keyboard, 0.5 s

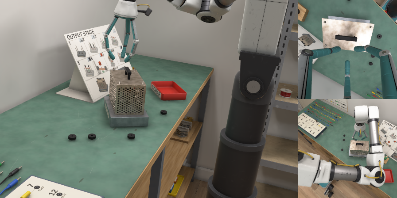R -72 322 1241, -5 100 2, -19 1 -98, 42, tips 0 -27 200, 24 14 200, -24 14 199. Base. Camera 560, 3 36 93, 100 -9 0

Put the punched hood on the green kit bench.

> d7 f1 i3 q42 l2
